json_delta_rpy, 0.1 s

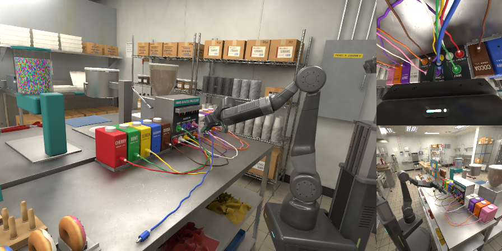R 503 -301 149, 45 -54 -71, 77 64 0, 16. Base. Camera 508 891 471, 7 -97 -25, -99 -9 7

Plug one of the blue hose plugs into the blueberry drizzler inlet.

{"arm": {"position": {"x": 14.0, "y": -17.2, "z": 0.7}, "rotation": {"roll": 0.0, "pitch": -0.5, "yaw": 4.3}, "grip": 0.00}}
